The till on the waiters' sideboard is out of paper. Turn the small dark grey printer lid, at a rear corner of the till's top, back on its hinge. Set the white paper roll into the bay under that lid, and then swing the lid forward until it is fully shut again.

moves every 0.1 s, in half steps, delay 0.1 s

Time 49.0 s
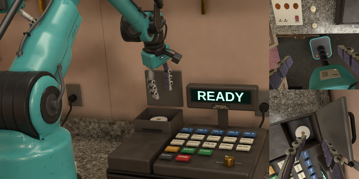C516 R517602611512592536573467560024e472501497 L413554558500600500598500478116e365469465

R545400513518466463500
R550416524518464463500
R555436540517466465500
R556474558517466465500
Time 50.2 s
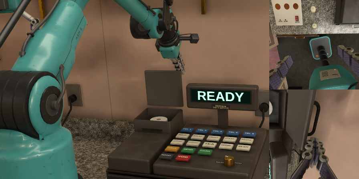C516 R533595623526578557532437571000e475503497 L414554559500600500598500478116e365469465

R441526374476500512500
R444550379464500516500
R450570392456500519500
R460586413454500519500
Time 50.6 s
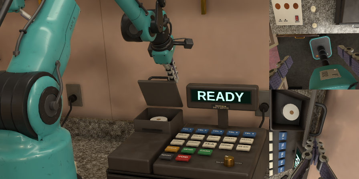C516 R525600605522585547535448578000e473496492 L413554558500600500598500478116e365469465

R467592432456500519500
R476586451462500518500
R482574466472500515500
R491556479481500509500
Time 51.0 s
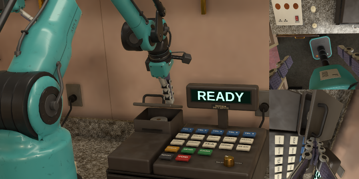C516 R520614595513595528539469587000e475502496 L413554558500600500598500478116e365469465

R494544489
R497532494
R497526496
R497524496
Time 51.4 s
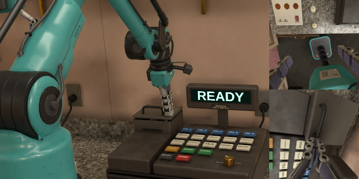C516 R520620593510597522540475589000e476505499 L413554558500600500598500478116e365469465

R498524498
hold
hold
hold
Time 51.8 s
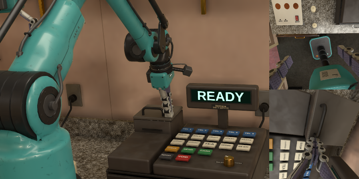C516 R520621593511597523539475588000e476506499 L413554558500600500598500478116e366469465

R497482496
R494444491498500500540
R488408474498500500540
R476382449500500500540
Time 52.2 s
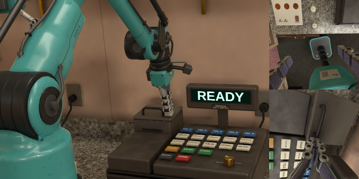C516 R519616592510597522540476589000e475502496 L414554559500600500598500478116e365469465

R466390428500500500540
R464414425500500500540
R473446446500500500540
R485474470500500500540
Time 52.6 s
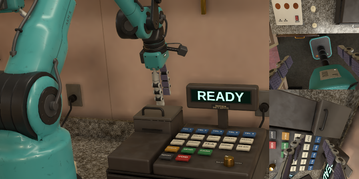C516 R514601582510597522540476589077e470489485 L413554558500600500598500478116e365469465

R494488489500500500540
hold
hold
hold
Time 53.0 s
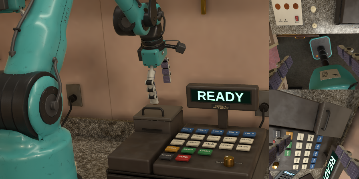C516 R514600581510597522540476589116e469488484 L414554559500600500598500478116e365469465

hold
hold
R498498498
hold
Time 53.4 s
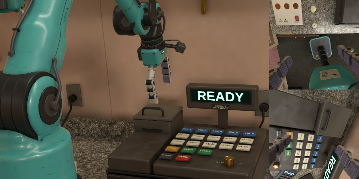C516 R514600580510597522540476589116e469488484 L413554558500600500598500478116e365469465

hold
hold
hold
hold
hold
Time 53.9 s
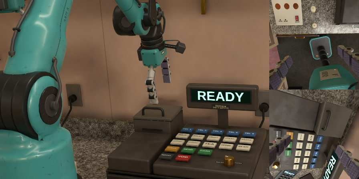C516 R514600580510597522540476589116e469488484 L413554558500600500598500478116e365469465

hold
hold
hold
hold
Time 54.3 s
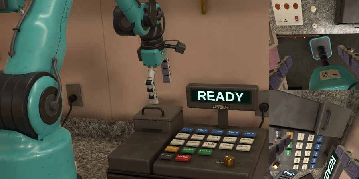C516 R514600580510597522540476589116e469488484 L413554558500600500598500478116e365469465

hold
hold
hold
hold
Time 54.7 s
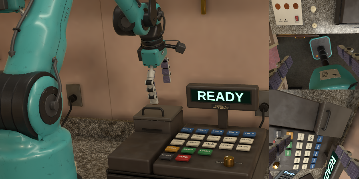C516 R514600580510597522540476589116e469488484 L413554558500600500598500478116e365469465

done
